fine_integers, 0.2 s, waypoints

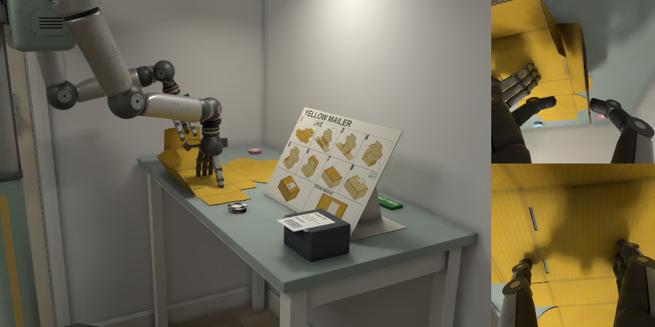R 529 -48 17, 1 0 -100, 8 100 1, 126, tips 0 -76 145, 23 74 146, 0 74 147, -23 74 147. L 526 147 138, 31 -8 -95, 32 95 2, 47, tips 0 33 130, 23 -103 129, 0 -32 131, -23 -103 129. Base. Camera -198 -1561 526, 48 84 -27, 87 -49 0
52870,-4848,1717,1188,31263,77,12610,0,-7589,14503,2303,7372,14622,0,7412,14680,-2303,7377,14663,52604,14664,13768,4569,27820,-412,4687,0,3297,12958,2303,-10256,12898,0,-3160,13118,-2303,-10282,12887,0,0,0

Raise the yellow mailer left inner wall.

52602,-5064,537,1120,31350,41,11708,0,-7044,14788,2303,7016,14774,0,7311,14734,-2303,7312,14717,56065,17221,13842,2924,28909,-1036,4995,0,3414,13013,2303,-10273,12881,0,-3279,13150,-2303,-10283,12886,-2,4,2
